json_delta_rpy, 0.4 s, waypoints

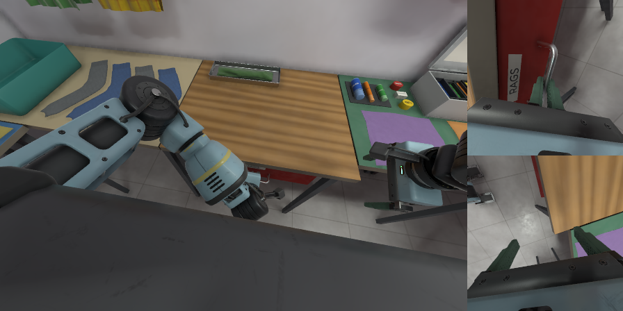R 396 -301 868, 24 -1 -97, 97 -3 24, 110. L 421 -13 686, 66 0 -75, -75 1 -66, 10. Base. Head 10 60. Camera 196 11 1240, 49 9 -87, 17 -98 0

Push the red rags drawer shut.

{"right": {"position": {"x": 0.9, "y": 0.1, "z": -0.8}, "rotation": {"roll": 0.0, "pitch": 0.1, "yaw": 0.0}}, "left": {"position": {"x": 1.3, "y": 2.3, "z": -0.1}, "rotation": {"roll": 0.4, "pitch": -1.2, "yaw": 0.1}}, "base": {"forward": 0.0, "left": 0.1, "turn_left": 0.0}}
